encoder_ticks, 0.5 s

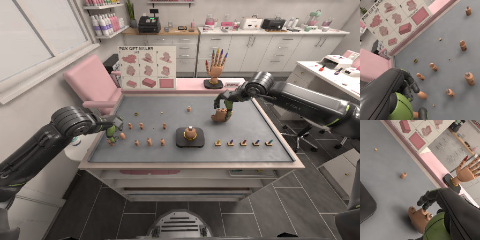R joints 87 55 -84 103 -110 63 -145, 542 -214 147, -1 0 -100, 95 31 -1, 69, tips 15 5 125, 24 88 126, 6 88 125, -10 40 66, -21 39 60. L joints 33 57 -26 131 47 -92 46, 430 260 118, 0 0 -100, -100 1 0, 19, tips 17 -22 107, 17 -68 108, 6 -44 74, -10 -40 66, -21 -39 60. Torso joints 412. Base. Head -1 46. Camera 103 -1 543, 70 -1 -72, -2 -100 0
3043,2672,1091,3225,794,2762,393,69,15,5,125,24,88,126,6,88,125,-10,40,66,-21,39,60,2421,2697,1758,3541,2578,1005,2575,19,17,-22,107,17,-68,108,6,-44,74,-10,-40,66,-21,-39,60,412,0,0,2048,2037,2569

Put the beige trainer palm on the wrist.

3048,2613,1088,3073,727,2801,501,69,15,5,125,24,88,126,6,89,125,-10,40,66,-21,40,59,2420,2587,1650,3502,2435,1011,2603,12,17,-27,107,18,-65,107,7,-44,74,-10,-41,65,-21,-39,60,412,0,0,2048,2035,2569
